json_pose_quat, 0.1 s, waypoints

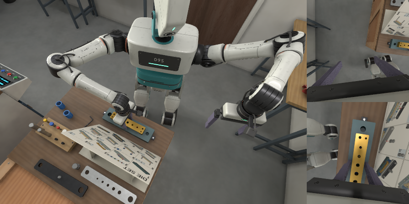R 381 -125 44, 0 1 -100, 96 -28 0, 53. L 407 330 298, 0 0 -100, 0 -100 0, 128. Base. Camera 678 58 910, -47 -6 -88, -19 98 4
{"right": {"position": [0.381, -0.125, 0.044], "rotation": [0.003, -0.799, -0.601, -0.004], "gripper": 0.053}, "left": {"position": [0.407, 0.330, 0.298], "rotation": [0.000, 1.000, 0.000, 0.000], "gripper": 0.128}, "base": [0.000, 0.000, 0.000]}

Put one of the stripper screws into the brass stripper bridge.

{"right": {"position": [0.380, -0.127, 0.062], "rotation": [0.002, -0.800, -0.600, -0.001]}}
